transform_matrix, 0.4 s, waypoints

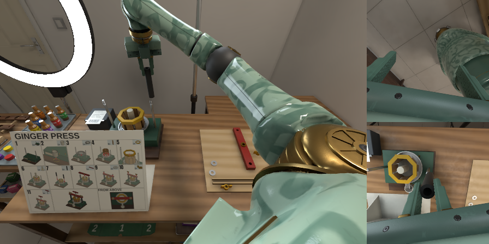R 604 -358 1186, 17 -11 -98, -50 -87 0, 22. L 154 337 781, -1 0 -100, 0 -100 0, 110. Base. Head -45 41. Camera 113 -59 1421, 53 -53 -66, -71 -71 0
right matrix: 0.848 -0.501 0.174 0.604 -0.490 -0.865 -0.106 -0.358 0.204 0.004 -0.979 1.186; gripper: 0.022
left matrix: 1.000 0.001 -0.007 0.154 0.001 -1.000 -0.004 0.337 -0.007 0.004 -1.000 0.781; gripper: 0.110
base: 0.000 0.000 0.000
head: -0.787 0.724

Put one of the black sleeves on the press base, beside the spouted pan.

right matrix: 0.844 -0.506 0.178 0.609 -0.495 -0.862 -0.104 -0.353 0.206 0.000 -0.979 1.178; gripper: 0.000
left matrix: 1.000 0.001 -0.006 0.154 0.001 -1.000 -0.004 0.336 -0.006 0.004 -1.000 0.781
